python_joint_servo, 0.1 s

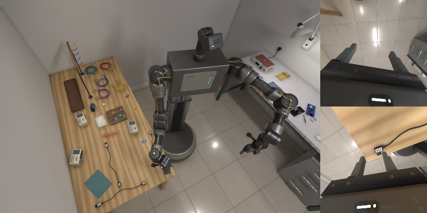R joints 24 -3 24 69 -68 -98 -49, 517 -253 94, -1 10 -100, -99 -10 0, 49. L joints 82 42 -104 89 -71 -5 136, 531 344 240, 0 0 -100, 0 100 0, 95. Torso joints 945. Base. Camera 832 -396 1450, -54 12 -83, 17 99 3
right.servo_j([0.414, -0.056, 0.412, 1.213, -1.178, -1.705, -0.851])
right.gripper.move(0.049)
left.servo_j([1.439, 0.733, -1.811, 1.545, -1.240, -0.088, 2.381])
left.gripper.move(0.095)
torso.move(0.945)
base.move(0.000, 0.000, 0.000)

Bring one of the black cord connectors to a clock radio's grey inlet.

right.servo_j([0.402, -0.043, 0.442, 1.193, -1.256, -1.701, -0.944])
left.servo_j([1.438, 0.732, -1.812, 1.543, -1.239, -0.088, 2.378])
